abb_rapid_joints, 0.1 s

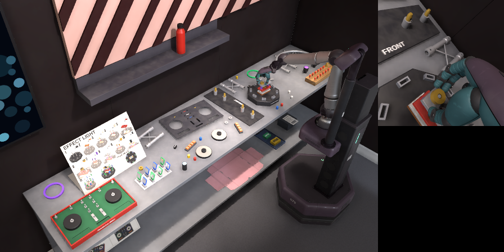R joints 14 10 22 103 9 32 -21, 539 92 139, -1 -1 -100, 93 37 -2, 33, tips 15 23 124, 24 71 126, 6 71 125, -10 40 66, -21 39 59. Torso joints 444. Base. Camera -721 1803 1588, 57 -48 -67, -64 -77 -1
MoveAbsJ [13.6,10.5,21.7,102.9,8.7,32.5,-21.2], vmax, fine, tool0;
g_MoveTo 32.8;
Set_thumb [15.2,23.0,124.4];
Set_index [24.1,70.6,125.7];
Set_middle [6.1,71.1,125.3];
Set_ring [-10.0,40.4,66.0];
Set_little [-21.2,38.9,59.5];
Set_torso [443.6];
Set_base [0.0,0.0,0.0];

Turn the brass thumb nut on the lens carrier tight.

MoveAbsJ [28.8,17.9,34.5,96.2,23.3,45.1,-60.5], vmax, fine, tool0;
g_MoveTo 32.6;
Set_thumb [15.0,22.5,124.5];
Set_ring [-10.1,40.8,65.4];
Set_little [-21.0,39.3,59.2];
